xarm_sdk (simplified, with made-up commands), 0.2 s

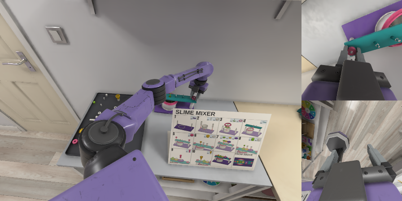R 347 -377 305, 0 0 -100, 0 -100 0, 94. L 647 427 117, 0 0 -100, -31 95 0, 26. Base. Head 58 46. Camera 92 68 713, 37 59 -72, 85 -53 0
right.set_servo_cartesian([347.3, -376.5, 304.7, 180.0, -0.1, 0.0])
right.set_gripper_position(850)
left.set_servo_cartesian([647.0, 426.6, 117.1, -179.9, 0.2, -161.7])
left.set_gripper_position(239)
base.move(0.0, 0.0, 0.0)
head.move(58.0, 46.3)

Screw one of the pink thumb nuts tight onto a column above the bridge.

right.set_servo_cartesian([347.4, -376.4, 304.5, 180.0, 0.0, 0.0])
left.set_servo_cartesian([647.3, 426.6, 117.0, -179.9, 0.2, -175.0])
left.set_gripper_position(150)
head.move(57.9, 46.3)
